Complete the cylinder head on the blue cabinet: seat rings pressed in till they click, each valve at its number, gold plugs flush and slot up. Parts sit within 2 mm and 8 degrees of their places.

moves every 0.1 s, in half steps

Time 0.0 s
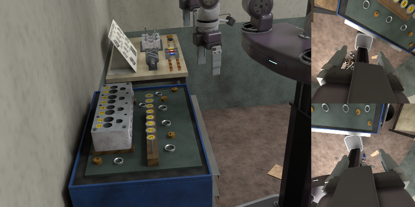C529 R530603594501600500469500595094e585504595 L535611505501600500469500595094e589511505

R503498499 L503498499
R503494499 L502494501
R502484501e500486500 L502484501e500486500
R502476501e500476500 L503476499e500476500
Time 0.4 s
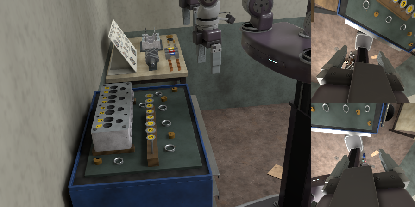C529 R529601594501600500469500595094e585503595 L534609505501600500469500595094e589510505

R504480499e498478499 L504480499e498478499
R504492499
hold
hold
hold
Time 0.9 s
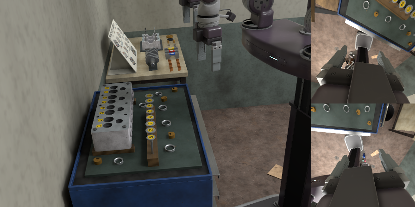C529 R530599594501600500469500595094e585500595 L535608505501600500469500595094e589507505

hold
B500500498
B501500490
B503501477
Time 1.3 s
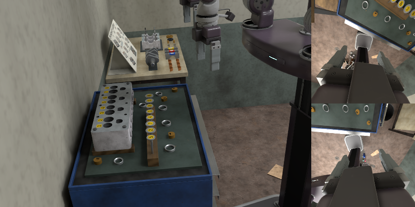C529 R530599595501600500471500596094e585500595 L534607506501600500471500596094e588507505

B504501464
B505501453
B506501443
B507501435
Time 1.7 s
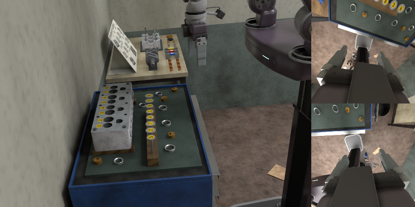C529 R535599608501600500486500599094e589500599 L525607519501600500485500599094e580507509

B508501428
B509501425
B509501422
B508501422
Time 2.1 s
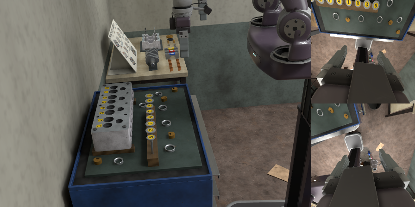C529 R546599625501600499508500600094e596500604 L517608541501600500507500600094e568507519

B508502425
B508502430
B507501437
B506501444
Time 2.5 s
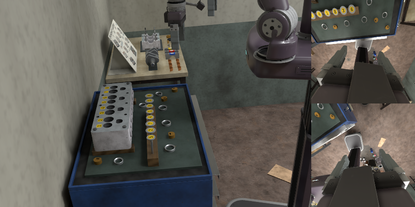C529 R559599638501600499528500596094e604500608 L513608562501600500527500596094e559507530

B505501455
B504501467
B502500480
B501500491
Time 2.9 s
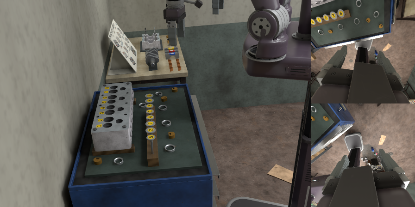C529 R565599643501600499536501593094e608500609 L513608571501600499536500593094e555507536

B500500492
B501502482
B502503469
B503504457
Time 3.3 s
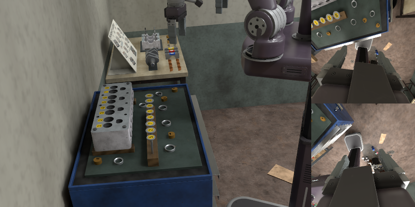C529 R570599645501600499542500591094e611500609 L514607576501600500542500591094e554507539

B504504447
B505505437
B505506429
B505506425
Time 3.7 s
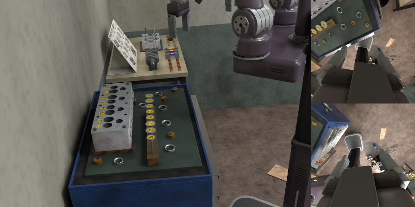C529 R583599650500600499556500583094e618500607 L517608592501600499556500583094e550507549

B506506422
B506507422
B506507422
B505506427
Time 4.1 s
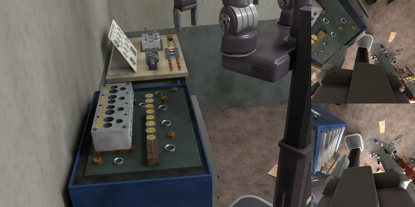C529 R606599653500600499576500565094e627500603 L526607614501600499575500566094e547507562

B505505432
B504505441
B503504450
B503503460
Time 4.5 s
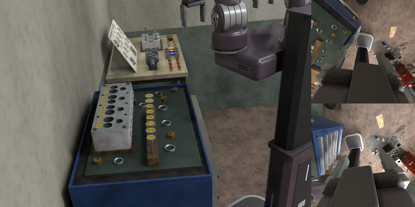C529 R619599652500600499585501553094e634500599 L534608625501600499584500554094e548507573

B502502472
B501502485
hold
hold
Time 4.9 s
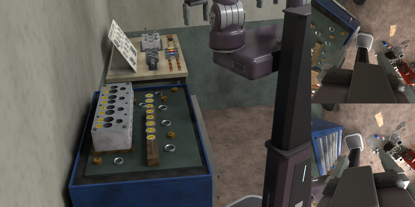C529 R624599651500600499588500548094e635500597 L538608629501600499587500549094e548507576

hold
L501498498
hold
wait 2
R488500492502496501500 L494500485
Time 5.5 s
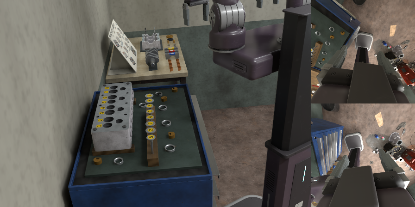C529 R624599651500600499587500549094e635500597 L538607629501600499587500549094e548507576

R476502485504488501500 L487500470500502500500
R454506474506480502500 L474500447500506500500
R436510465507472505500 L464502426499508502500
R423512461506466506500 L458504413499508502500
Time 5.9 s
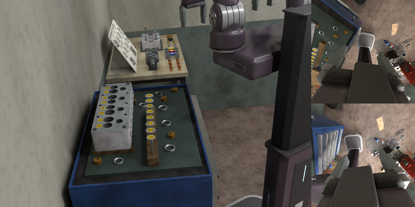C529 R617601648499600502582500557094e635500595 L534608622501600499588500547094e547504569

R419514459506464506500 L456504408499510502500
R419514459506464508500 L456504407499510502500
R420512462505464510500 L457504409499508502500
R420514462505464510500 L456504408497508501500
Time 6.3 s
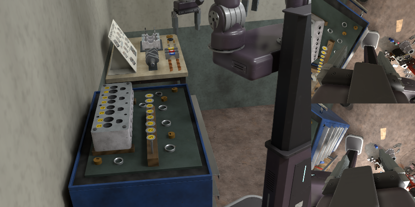C529 R598604639493600506562499579094e632500594 L523609601500600500592500540094e546501558

R421514460505464510500e477500507 L456504408497510501500
R419514459505464510500e471502509 L456504408497510501500
R418514461502464511500e469504510 L456504408497510503500
R418514461502462511500e464506511 L456504408497508503500e507504467
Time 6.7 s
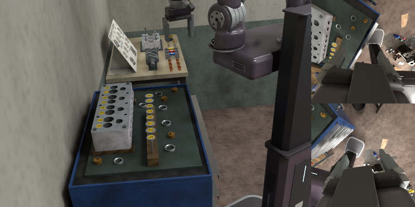C529 R581608631485599507539499592094e626501596 L514610582500600500594500533094e546500550

R420514462502462511500 L457502409497508501500
R420514462502464511500 L456502408497510501500
R418512461500464513500 L456504407496510501500
R418512461500464513500 L456504408496510501500
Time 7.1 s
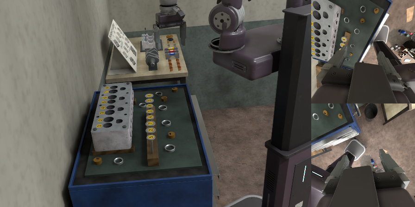C529 R564611623477597503514500599094e617503598 L505611563500600500596500527094e546500545

R418514461501462511500 L456504408497510501500
R420514462501462511500 L456504408499508502500
R420514462498464512500 L456504407502508501500
R420512462496464511500 L458502407500510500500
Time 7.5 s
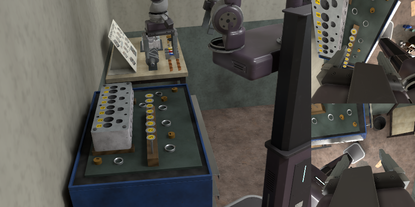C529 R546614615470595496487500599094e607508599 L495612544500600502598499521094e540501541

R422512462496464511500 L457502409497510501500
R423512465498464512500 L457504409497508501500
R431512468496468511500 L457504409497508501500
R448508473497476508500 L459502410496510501500
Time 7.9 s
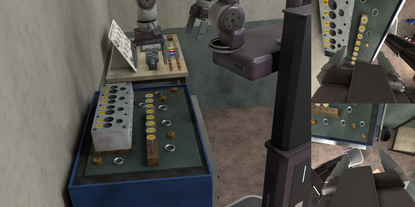C529 R530617608466593486463500593094e596514600 L486613525500600503599499514094e531504534

R467504484498484506500 L459502410496510501500
R486500493 L460502408497508501500
L460502408497508501500
R503498499499500502500 L459502410497510501500
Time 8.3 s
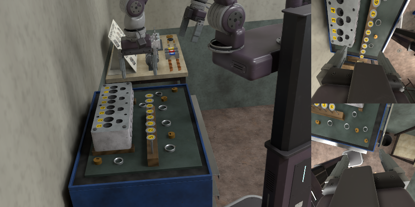C529 R525618606465592483456500590094e593516601 L476614506501600502600499507094e522508526

L457504409497510501500
L458504413497508501500
L462502419497508501500
L472500440499506502500
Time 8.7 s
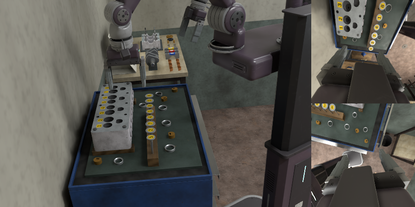C529 R525618605465592483456500590094e593516601 L468615488501600502600499501094e514515516

L483500462499504502500
L493500483
hold
hold
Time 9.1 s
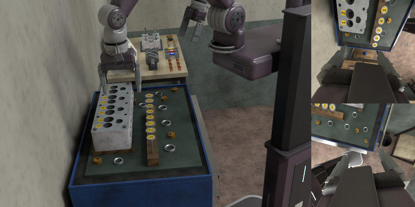C529 R525618605465592483456500590094e594516601 L465616483500600502600500499094e513517513

L502498501
hold
hold
hold
R504498501 L504496501
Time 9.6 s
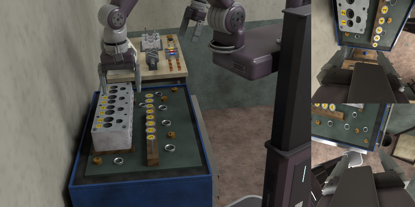C529 R525618605465592483456500590094e593516601 L465616483500600502600500499094e513517513

R506498502 L506496502
R506498502 L506496502
hold
hold
hold
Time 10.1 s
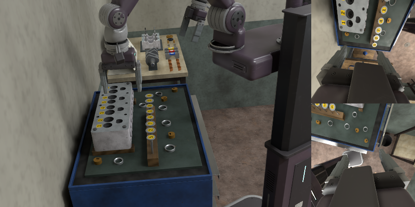C529 R526618606465592483456500590094e594516601 L465615483500600502600500499094e513517513

L510504501500498500460
L520512505500494500460
L533524507500484500465
L547536510500476500500
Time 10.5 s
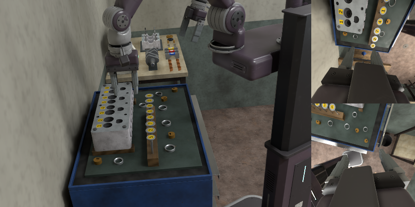C529 R525618606465592483456500590094e594516601 L468617484500600502600500502051e514516513

L557544511500468500500
L564548511500464500500
L568552513502462501500
L568552513502462501500
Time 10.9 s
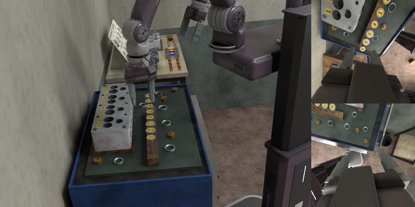C529 R526618606465592483456500590094e594516601 L481629486499600502595500530050e517516511

L565552514502462501500
L565552514500462500500
L561554513500462500500
L556560511500462500500
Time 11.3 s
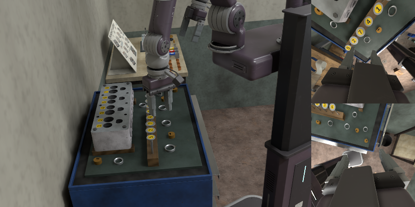C529 R526618606465592483456500590094e594516601 L493639489498600503585500552050e518520507

L535570508500462500500
L516576503502464501500
L504580501502464501500
L502580501500464500500
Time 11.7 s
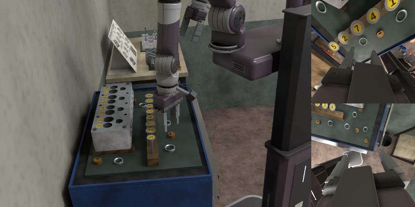C529 R526618606465592483456500590094e594516601 L499655490497600503567499574050e513532500

L502574501499466502500
L503562503499470502500
L503546503499482502500
L502528501499492502500
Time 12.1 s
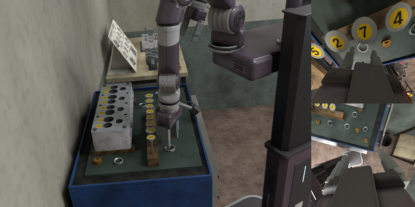C529 R526618606465592483456500590094e594516601 L500670490497600503548499588050e511545498

L500514500
hold
hold
hold
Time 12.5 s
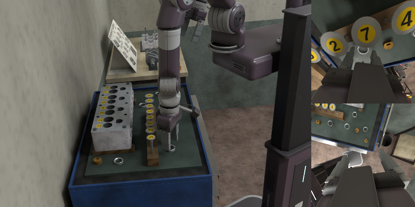C529 R526618605465592483456500590094e594516601 L499673490496600502546500589050e512547498

hold
L502508501
L502518501
L502520501
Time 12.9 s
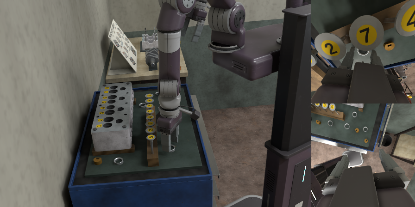C529 R526618606465592483456500590094e594516601 L500676490496600502546500589050e512549498

L500516500
L502510501
L502504501
hold
